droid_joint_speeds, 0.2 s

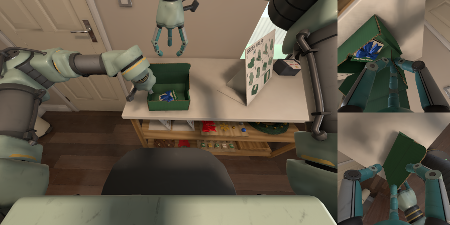R joints 123 6 -101 65 -103 111 22, 569 -3 294, 19 0 -98, -98 1 -19, 62, tips 0 -39 147, 34 19 147, -34 20 147. L joints 96 31 -87 123 -157 113 141, 533 98 141, 60 -1 -80, 4 100 2, 0, tips 0 10 146, 5 -4 145, -6 -3 146. Torso joints 278. Base. Head 0 52. Camera 101 2 487, 62 0 -79, 0 -100 0

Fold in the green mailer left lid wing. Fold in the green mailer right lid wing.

[-0.10, 0.12, 0.07, 0.43, -0.06, -0.15, 0.38, 0.56, 0.000, 0.000, 0.000, 0.000, 0.000, 0.000, 0.000, 0.000, 0.000, 0.00, 0.00, 0.00, 0.01, 0.00, 0.01, 0.00, 0.86, 0.000, 0.000, 0.000, 0.000, 0.000, 0.000, 0.000, 0.000, 0.000, 0.000, 0.000, 0.000, 0.00, 0.00, 0.00]
